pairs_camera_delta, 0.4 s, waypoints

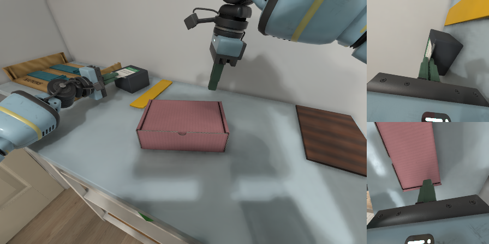R 80 -100 411, -14 76 64, 4 -64 77, 0. L -283 -191 627, 47 -49 73, -4 82 58, 2. Base. Head 0 40. Camera 333, 0 -77 -64

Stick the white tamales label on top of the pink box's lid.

R: rotation rx=-0.1 ry=+0.0 rz=+0.1 grip=+2 | L: position x=+0 y=+0 z=+0 grip=+3 | base forward=+0 left=+0 turn_left=+0.0
